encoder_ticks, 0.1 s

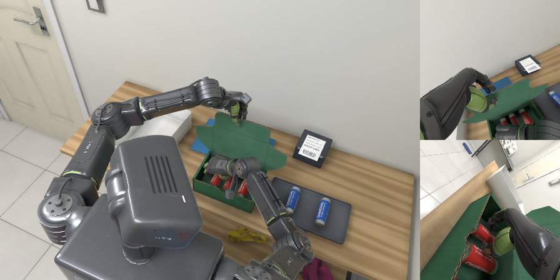R joints 46 16 -56 78 64 -54 -52, 536 36 39, 32 8 -95, 3 99 10, 38, tips 15 19 124, 24 72 126, 7 72 125, -10 42 56, -22 42 51. L joints 87 19 -72 83 55 -75 66, 608 -8 297, 5 -26 -96, -100 2 -6, 16, tips 15 -30 125, 24 -61 126, 7 -62 126, -10 -40 66, -21 -39 59. Torso joints 448. Base. Camera -195 -221 1114, 62 24 -75, 39 -92 2
2576,2226,1414,2938,2773,1433,1453,38,15,19,124,24,72,126,7,72,125,-10,42,56,-22,42,51,3038,2260,1228,2997,2678,1193,2803,16,15,-30,125,24,-61,126,7,-62,126,-10,-40,66,-21,-39,59,448,0,0,2048

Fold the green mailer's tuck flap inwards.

2602,2244,1424,3014,2761,1380,1525,38,16,20,124,24,72,126,7,72,125,-10,41,60,-22,41,54,3025,2258,1223,2998,2665,1202,2809,7,15,-35,125,24,-55,126,6,-56,126,-10,-40,66,-21,-39,59,448,0,0,2048
